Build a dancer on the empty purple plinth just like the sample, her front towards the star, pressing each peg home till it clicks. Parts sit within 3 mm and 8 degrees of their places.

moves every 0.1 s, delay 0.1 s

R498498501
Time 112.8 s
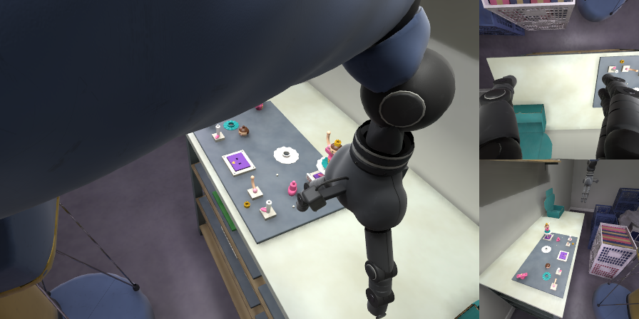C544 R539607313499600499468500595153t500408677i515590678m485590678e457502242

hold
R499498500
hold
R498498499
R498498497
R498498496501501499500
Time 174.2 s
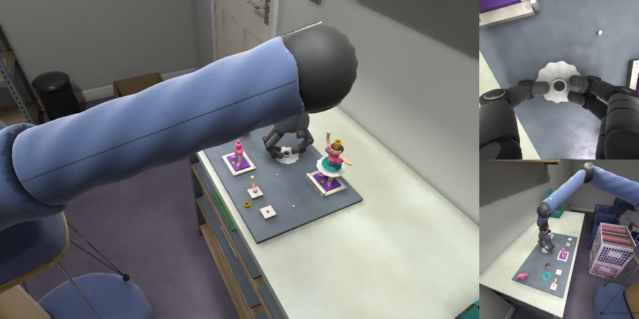C544 R542687450499600499401499484030t500473659i515525660m485526660e525555352

hold
Rt500505500i500496500m500496500
Rt500506500i500495500m500495500
Ri500495500m500495500
Rt500503500i500495500m500495500
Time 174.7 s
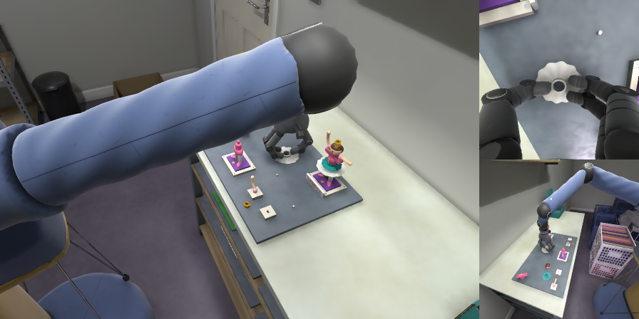C544 R542688450499600499401499484024t500477659i515523660m485523660e525555352

Rt500502500i500495500m500495500
Rt500503500i500495500m500495500
Rt500498500i500498500m500499500
Rt500500499i500499499m500499499
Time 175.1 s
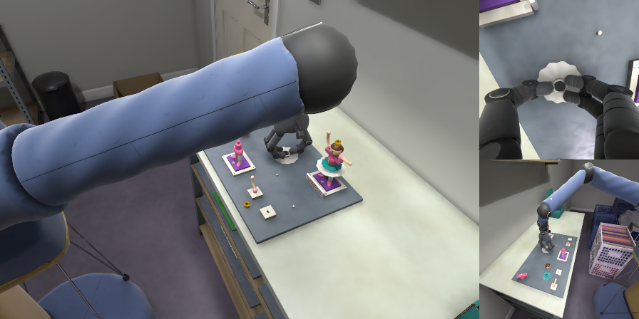C544 R542688450499600499401499484016t500479659i515518661m485518661e525555352

Rt500503498i500498498m500498498
Rt500504498i500497498m500497498
Rt500504498
Rt500505498i500495498m500495498
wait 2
R499493500
R498487500
R492478499
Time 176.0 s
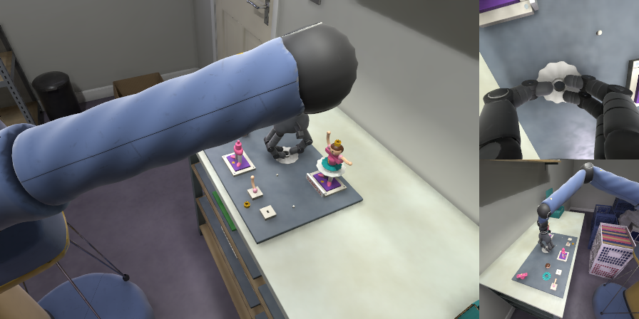C544 R542687450499600499401499484016t500479659i515517660m485517660e525555352

R484472497500499500500e496484493
R474467493500498500500e495481490
R466466491500497500500e494479488
R460467490500497500500
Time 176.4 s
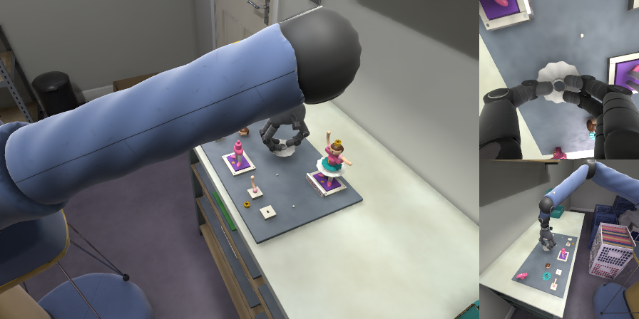C544 R536676449500600500402500482016t500479659i515517660m485517660e523548348

R458469490499497501500
R457471489499497501500
R457474490499497501500e495485489
R457478490499497501500e495486491
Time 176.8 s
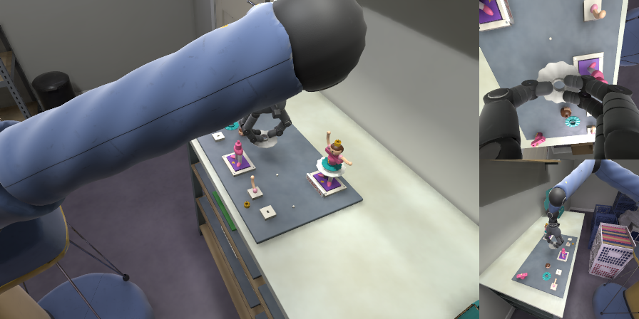C544 R519664444500600500402500478016t500479659i515517660m485517660e520539342

R460486490499498501500e496491494
R470499493e500500498
R480510496499499501500e504507501
R490516498e506511502
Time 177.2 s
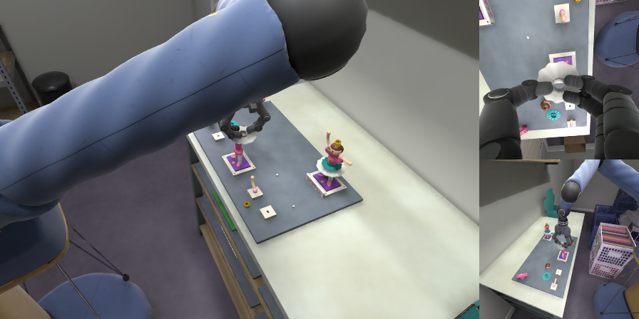C544 R504658440500600500403500475016t500479659i515517660m485517660e518534339

R495515499e505511502
R498508500500500501500e503508501
hold
hold
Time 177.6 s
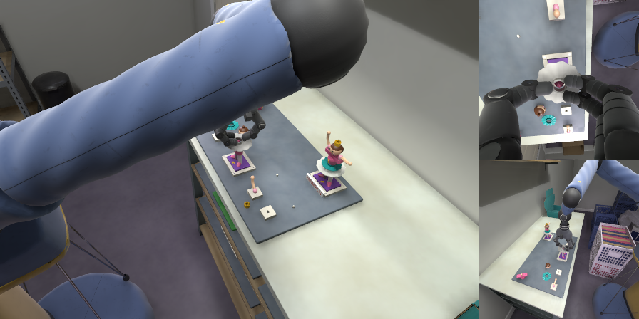C544 R502664439499600499403499474016t500479659i515517660m485517660e520537340

hold
R498500501500500498500
R498501500500500497500
R498501500
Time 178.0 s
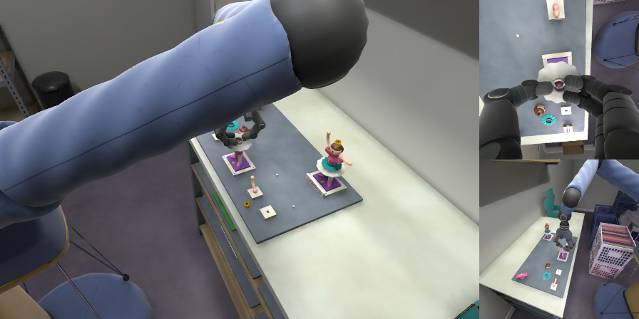C544 R502664440500600500403499475016t500479659i515517660m485517660e520537340

R499503500500500499500
R499507500
R499510500
R499509501
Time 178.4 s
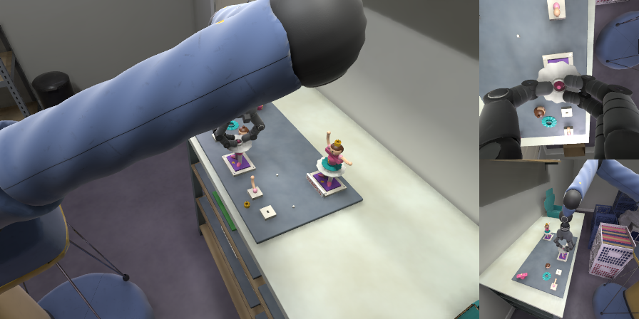C544 R502666439501600500403501474016t500479659i515517660m485517660e520538341

R498506501
R498503500
hold
R499499500
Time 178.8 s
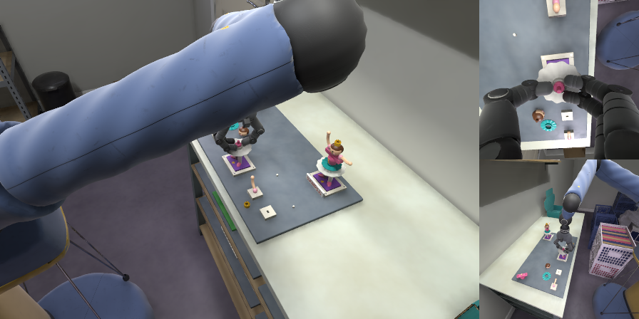C544 R501670440501600499403501474016t500479659i515517660m485517660e521540342

hold
hold
Rt500510494i500493497m500493497
hold
Rt500503498i500497499m500497499
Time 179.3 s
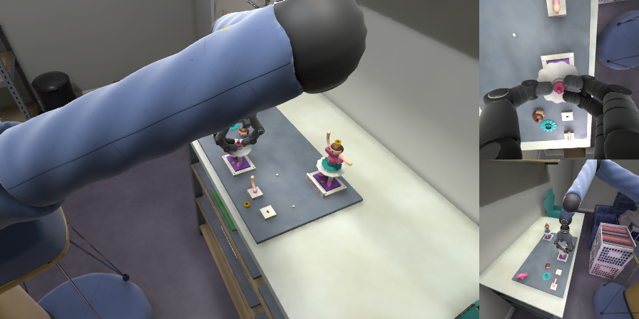C544 R501670440501600500403501474016t500479659i515517660m485517660e521540342

Rt500499501i500501500m500501500
Rt500497501i500502500m500502500
Rt500496500i500504500m500504500
Rt500496500i500506500m500505500
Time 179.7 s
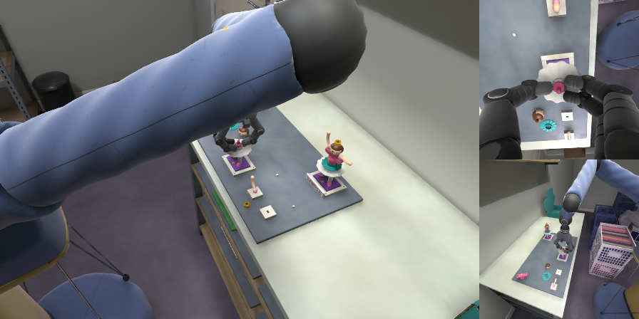C544 R501670439501600500403501474019t500477659i515518661m485518660e521540342

Rm500504500
Rt500500499
hold
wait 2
R499494500
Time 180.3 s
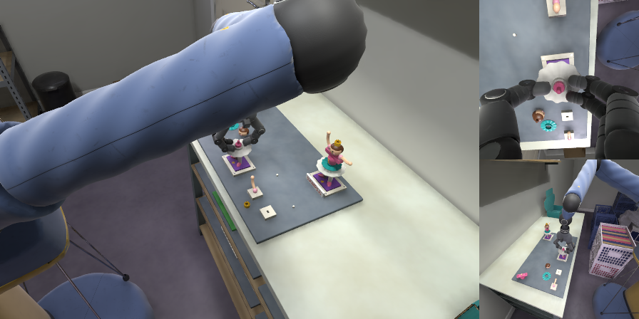C544 R501670439501600500403501474026t500475658i515524661m485523660e521540342

R499488501t500498501i500502500m500503500
R498483505
R496483510500498500500t500498500e495490507
R495488522500495500500
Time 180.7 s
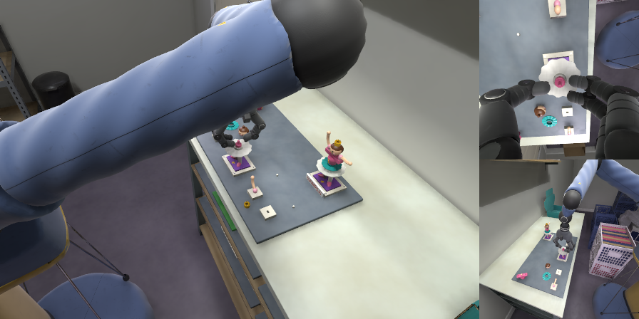C544 R501665441501600500403501474030t500473659i515525661m485525660e520538342

R494495534500491500500
R493502541499486500500i500500499
R493506542500483500500
R493508542500483500500e490504541
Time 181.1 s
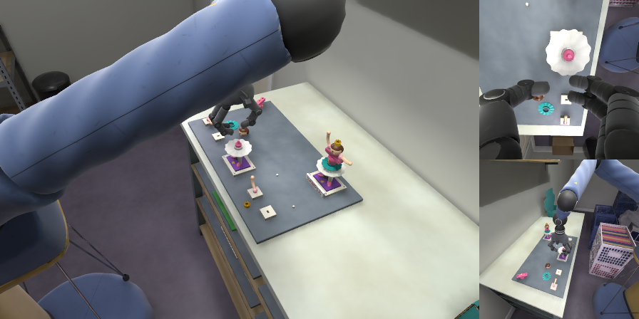C544 R499664455501600499409500459031t500473658i515525660m485526661e517536354

R493508540500483500500e489503540
R493508541500482500500e489506540
R493511541501482500500e489509539
R493514540501483500500
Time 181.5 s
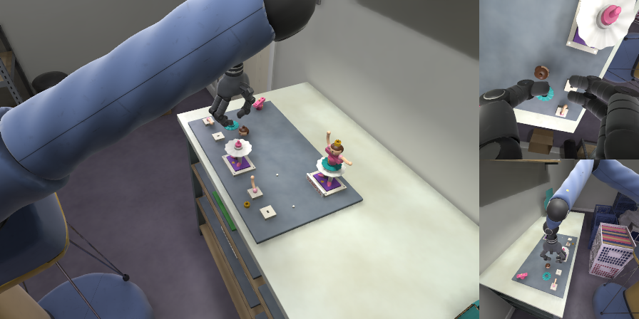C544 R497668473500600499422499437031t500472658i515525660m485526661e512537372

R494516538501483500500
R494520534501486499500
R495524528500489499500
R496521518500494499500
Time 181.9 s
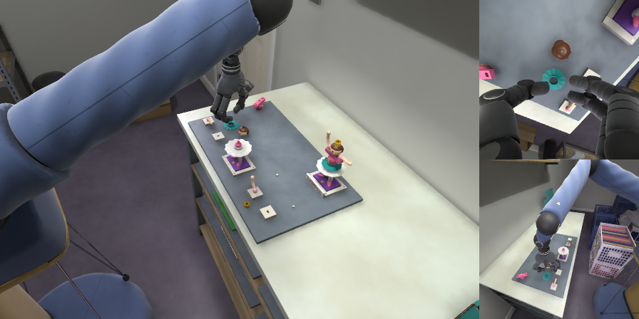C544 R495677488500600498439499421031t500472658i515525660m485526660e506542388

R498516509501497500500
R499508502
hold
hold
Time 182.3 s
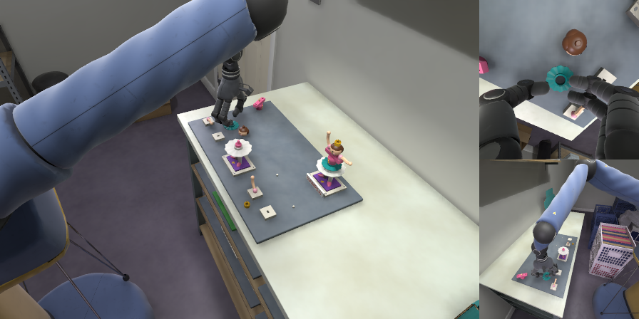C544 R495683492500600499442499418031t500472658i515525660m485526660e505547394

hold
R499503499
R499506498
R499509498
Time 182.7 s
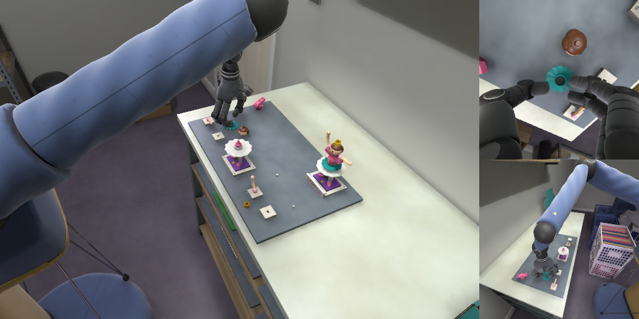C544 R495684491500600499442499418031t500472658i515525660m485526660e505548394

R499509499
R499508499e500505503
R499505500
hold
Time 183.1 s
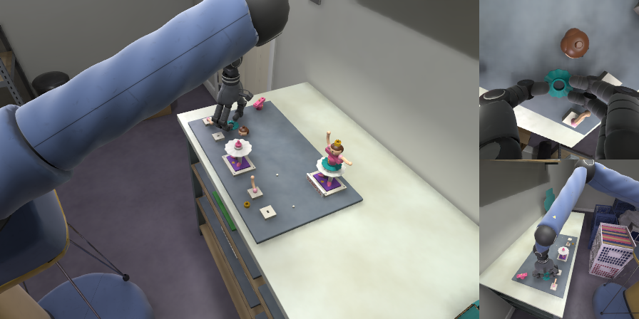C544 R495688491500600499442499418031t500472658i515525660m485526660e506550395

R499500500
Rt500504500i500496500m500495499
Rt500505500i500495500
Rm500495499
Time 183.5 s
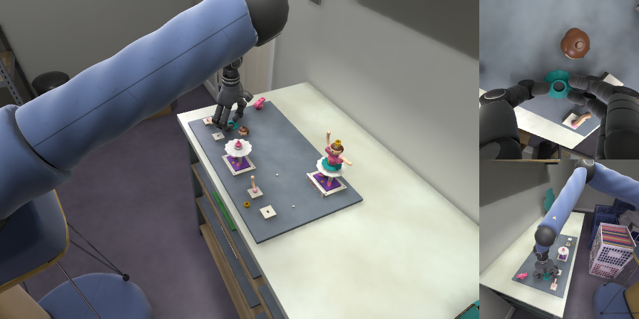C544 R495688491500600499442499418027t500475658i515524660m485524660e506550395

Rt500503500i500495500m500495500
Rt500503500i500495500m500495500
Rt500503500i500495500m500496500
Rt500503500i500495500m500495500
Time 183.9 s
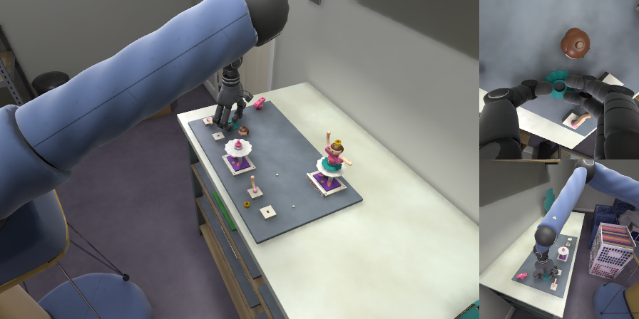C544 R495688491500600499442499418017t500479659i515518660m485518660e506550395

Rt500500499i500499500m500499500
Rt500502498i500499499m500498499
Rt500504497i500498498m500497498
Ri500497498
Rt500506498i500496498m500495498
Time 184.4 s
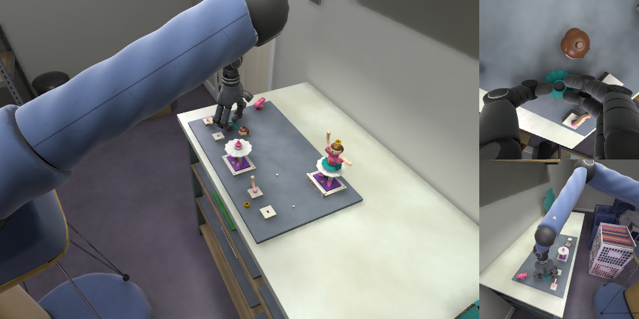C544 R495688491500600499442499418016t500478658i515517660m485517660e506550395

hold
hold
R498493500
R499486498
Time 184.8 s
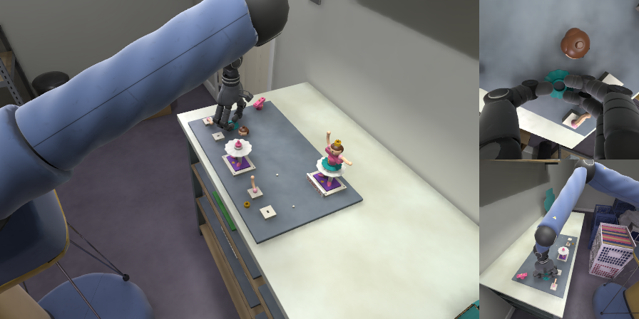C544 R495688491500600499442499418016t500479659i515517660m485517660e506550395

R500476490500503500500
R501471479500506500500
R503470466500511500500
R505471458500516501500e514485458
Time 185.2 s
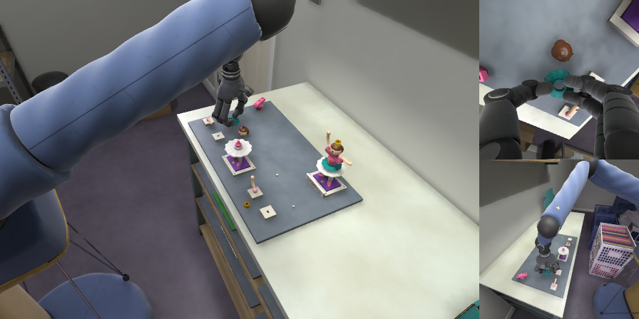C544 R496678485500600500437500422016t500479659i515517660m485517660e507545388

R505474454499518501500
R505475453499519501500
R505476452499519501500
R505477452499519501500
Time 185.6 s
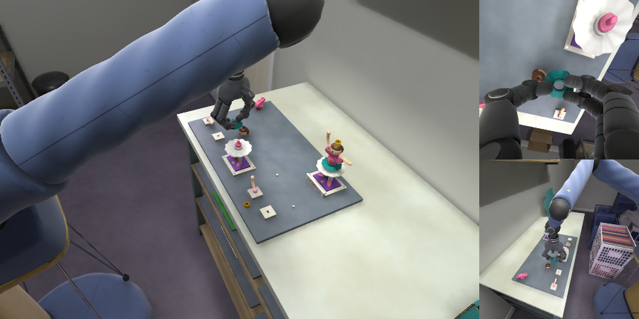C544 R498667465500600500419500442016t500479659i515517660m485517660e514538368

R505479451499518500500e509492451
R505482454499516500500e506492453
R504492462499511501500e505498464
R503502472499506501500
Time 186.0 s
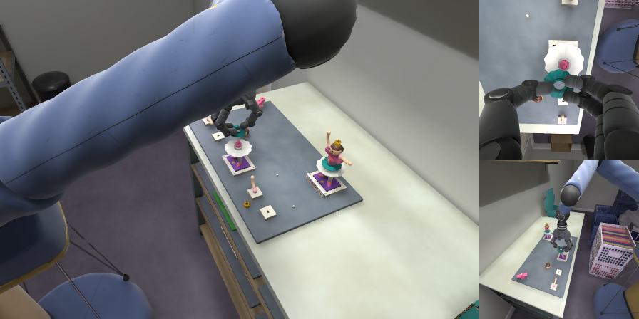C544 R501660445500600501407500463016t500479659i515517660m485517660e517534346

R501510485499503501500
R499514495
R499510500499500500500
hold
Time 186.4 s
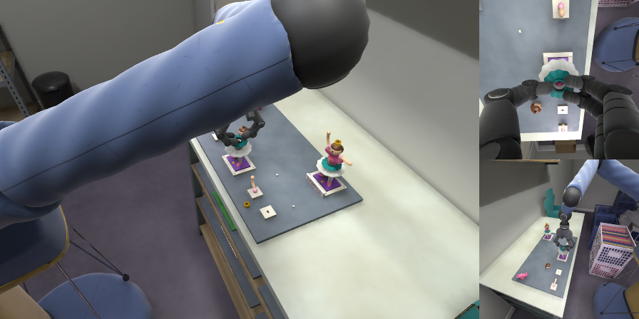C544 R501664440498600500406499467016t500479659i515517660m485517660e520537339

hold
hold
R498499500500500498500
R498501500500500497500
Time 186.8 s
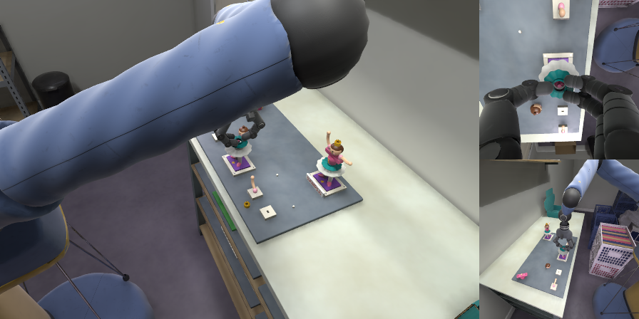C544 R502664439499600500406499467016t500479659i515517660m485517660e520537340

R498502500
R499503500
R499504500501500499500
R499505500
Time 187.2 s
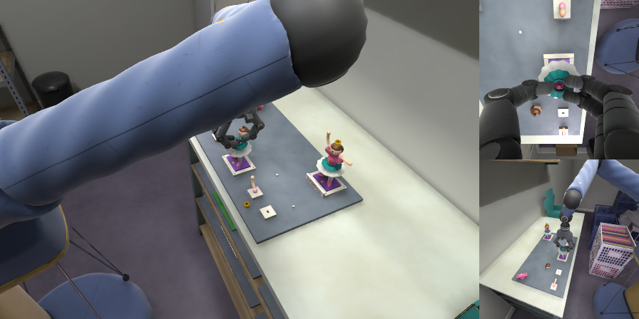C544 R502666439501600500406501466016t500479659i515517660m485517660e520537341

R498503500
R498501500
hold
hold
R499499501
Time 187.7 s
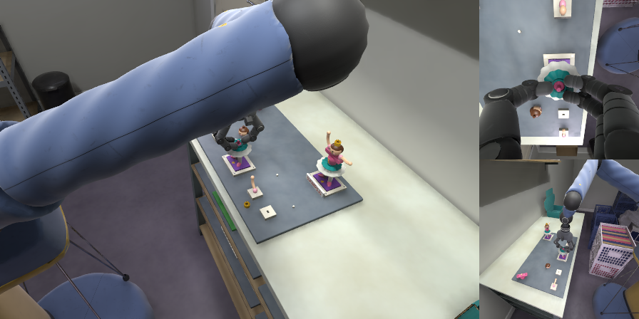C544 R501668439502600501406502466016t500479659i515517660m485517660e520539341

hold
Rt500507496i500495498m500494497
Rt500513492i500490495m500489494
Rt500512493i500491496m500490495
Rt500504498i500497499m500496499
Rt500499500i500501500m500501500
Rt500497500i500503500m500502500
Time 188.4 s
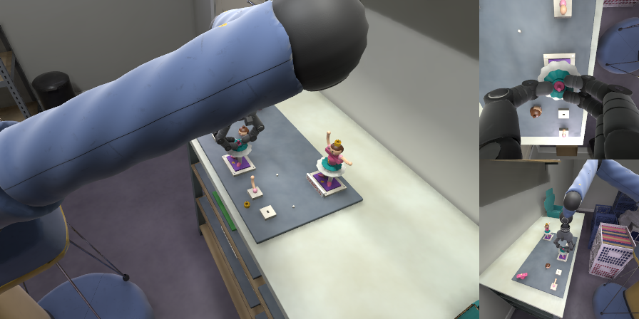C544 R502668439502600501406502466016t500479659i515517660m485517660e520539341

Rt500496500i500504500m500504500
Rt500496500i500506500m500506500
hold
hold
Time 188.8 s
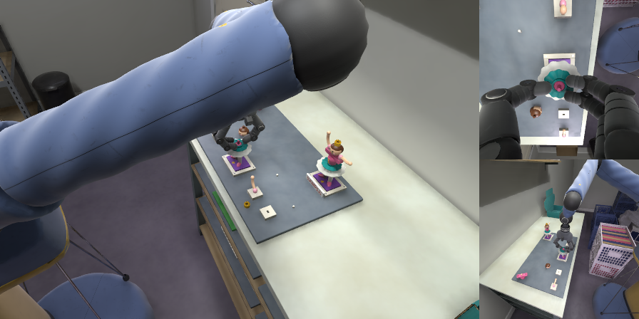C544 R502668439502600501406502466023t500475659i515521660m485521661e520539341

Rt500500499
Rt500501500
R499498500
R498493500
R499488499t500496500i500504500m500504500
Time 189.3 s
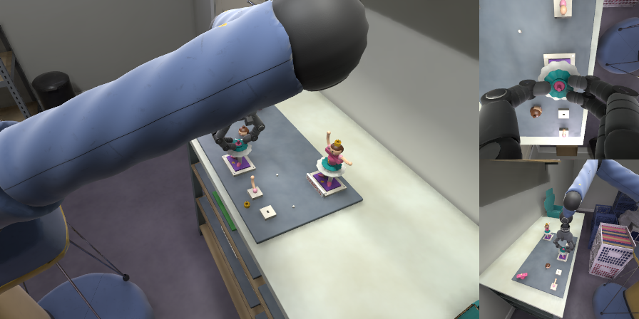C544 R502667439502600501406502466026t500475659i515523660m485524660e520539341

R501487493500501500500
R505490485499503500500
R510498474499508501500e503502474
R514507464499513501500e506508464
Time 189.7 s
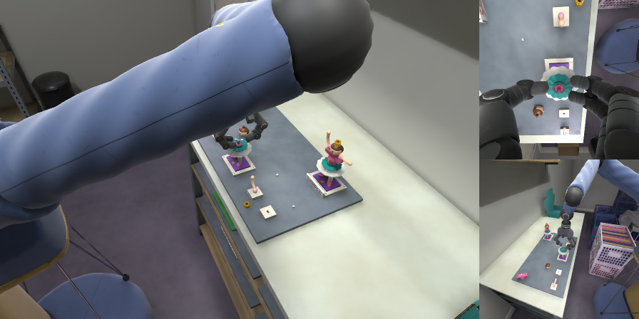C544 R503663435502600500405502470034t500471659i515527660m485527661e520537336

R517513458500517501500e508516458
R517516456499518501500e507517459
R516519460499517501500
R513521466499515501500
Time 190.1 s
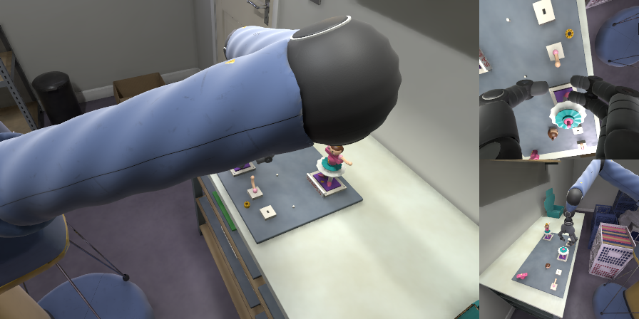C544 R511670417500600500400500494034t500471659i515527660m485528661e522541320

R508520477499510500500
R504516488
R500508497
R499501500500500500500
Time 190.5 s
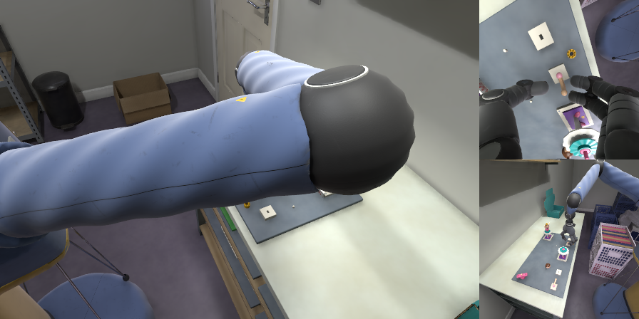C544 R514678409499600499400499506034t500471659i515527660m485528661e524548311

hold
hold
R498503500
R498508500
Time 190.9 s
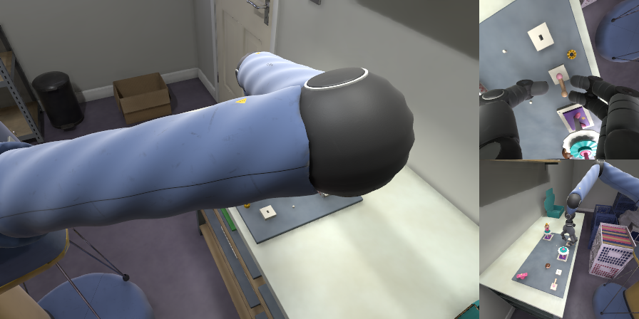C544 R514678409499600499400499506034t500471659i515527660m485528661e524549310

R499512501e503507502
R499513501e503507502
R498510500e503508501
R498506500e502506499
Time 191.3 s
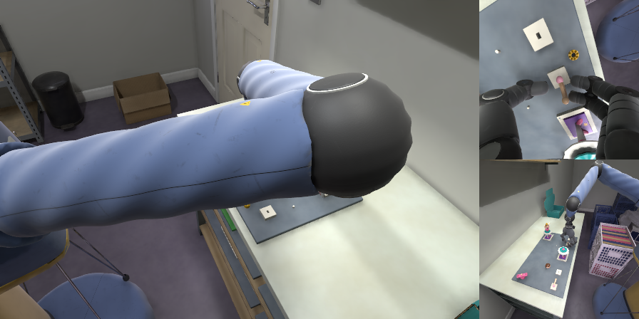C544 R514684409499600499400499506034t500471659i515527660m485528661e525551312

R499503500
hold
hold
Rt500507500i500496500m500495500
Ri500495500
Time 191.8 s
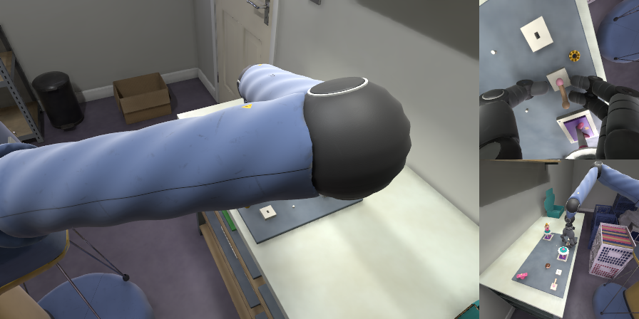C544 R514685409499600499400499506034t500471659i515527660m485528661e526552312

Rt500506500i500495500m500494500
Ri500495500m500494500
Rt500502500i500495500m500494500
Ri500495500m500494500
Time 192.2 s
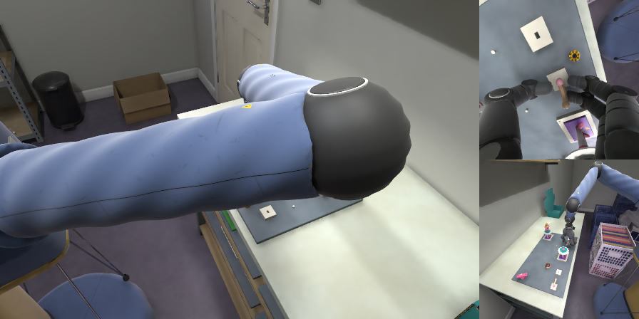C544 R514685409499600499400499506021t500478659i515522660m485521661e526552312

Rt500503500i500495500m500494500
Rt500504500i500495500m500494500
Rt500504500i500495500m500494500
Rt500504500i500495500m500494500
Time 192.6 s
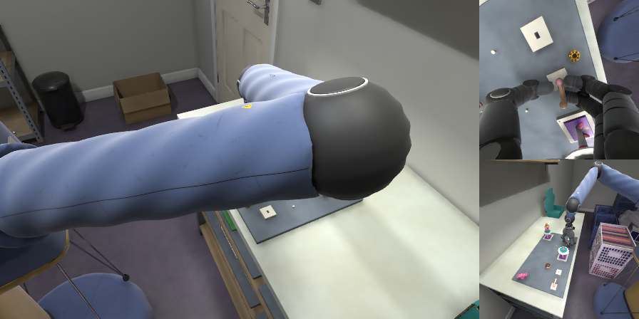C544 R514685409499600499400499506012t500481659i515516660m485514661e526552312

Rt500504500i500495500m500494500
Rt500505499i500500499m500496499
Rt500500499i500499499m500499499
Rt500503497i500496498m500498498
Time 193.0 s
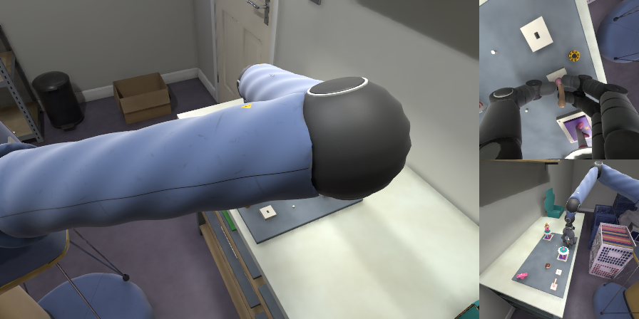C544 R514685409499600499400499506003t500485660i515513661m485508661e526552312

R498499501t500504496i500494497m500497497
Rt500505497m500497498
hold
R499498500t500507497i500493497m500497499
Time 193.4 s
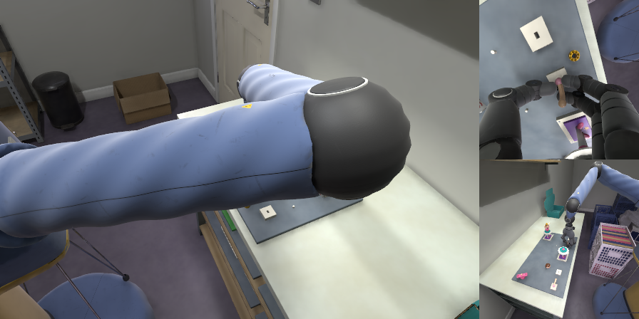C544 R514685409499600499400499506003t500485659i515513660m485507659e526552312

R499493500t500506497
R498487501t500505497i500494497m500499500
R498479502500499500500i500493497
R498473506500498500500t500505497
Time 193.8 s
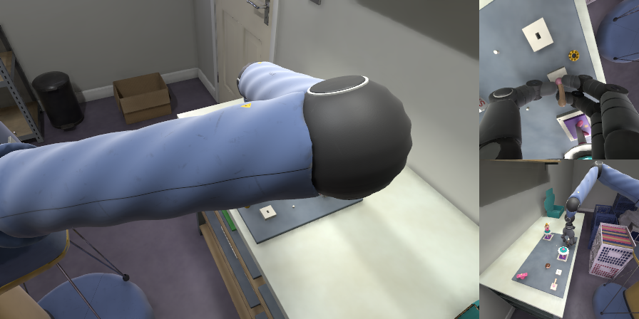C544 R514683409499600499400499506002t500485659i515513661m485505659e525551311

R499467516500493500500e494481511
R500465528499487499500t500506496i500492496m500499500e493476524
R499470540499479499500m500497498e494479537
R499477547499473499500e494483545
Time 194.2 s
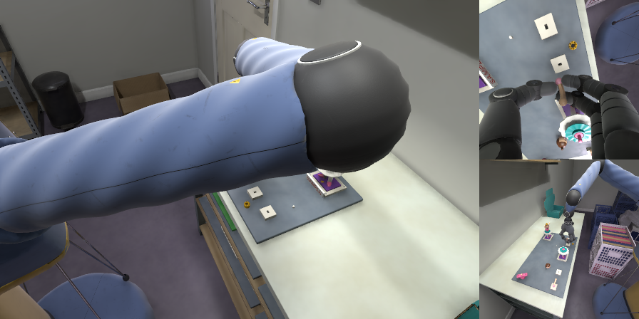C544 R514670415500600499400499495002t500485659i515513661m485505659e523543316

R500484550500469498500t500507496i500491495m500497498e493485548
R500489551500468498500m500497499e492489548
R499493551500467498500t500508496e492493549
R499495551501467498500i500490495e491494547
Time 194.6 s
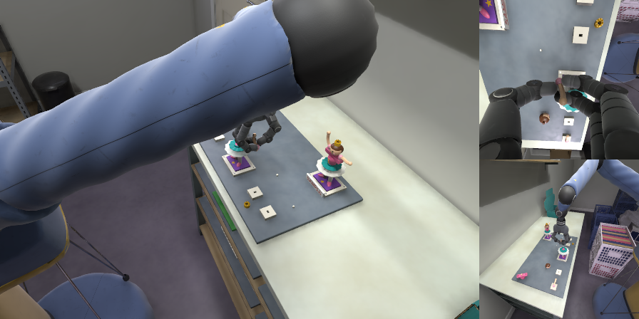C544 R515663436502600498412501453000t500485659i515513661m485502657e519536336

R500497552502467498500e490495544
R500499552502467498500e488497545
R500500552501467498500
R500500552502466498500
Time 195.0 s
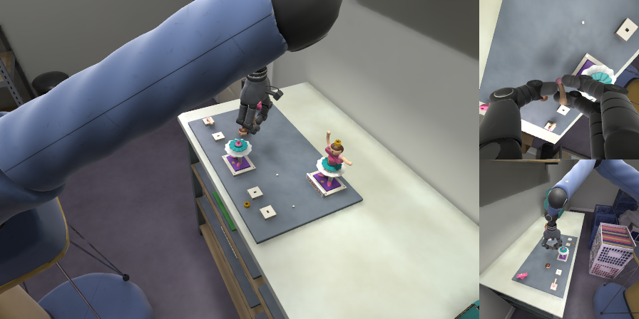C544 R515663458503600500444502417000t500486659i515513661m485501657e514533357

R500500551502467498500
R500500551502467498500
R500501552502467499500e483503542
R500502552503467499500e482504541
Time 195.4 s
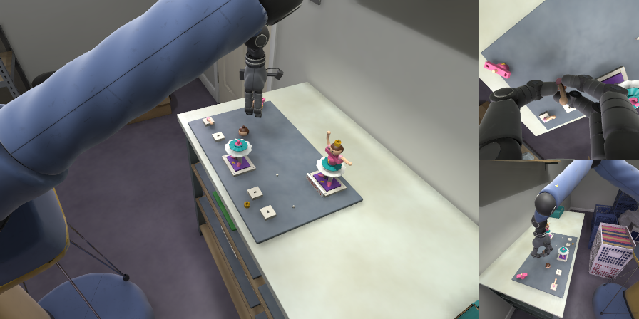C544 R516663480504600503490503401000t500486659i515513661m485501657e507532376

R501505551503470499500e484511541
R501508549502473499500e491526539
R501515544502480499500
R501520536502488499500
